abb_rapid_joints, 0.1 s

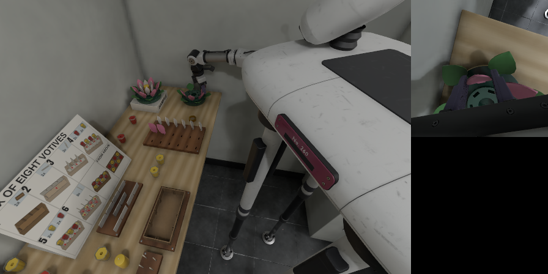R joints 18 100 -107 68 97 -86 137, 860 110 55, 2 -21 -98, -100 -2 -1, 41. Torso joints 657. Base. Camera -153 407 768, 65 -20 -74, -30 -95 0
MoveAbsJ [18.0,100.0,-107.5,68.1,97.1,-86.1,136.9], vmax, fine, tool0;
g_MoveTo 40.8;
Set_torso [657.0];
Set_base [0.0,0.0,0.0];

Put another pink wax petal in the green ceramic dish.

MoveAbsJ [18.0,99.9,-107.4,67.9,97.2,-86.2,136.4], vmax, fine, tool0;
g_MoveTo 38.7;
Set_base [-0.2,-0.1,0.0];
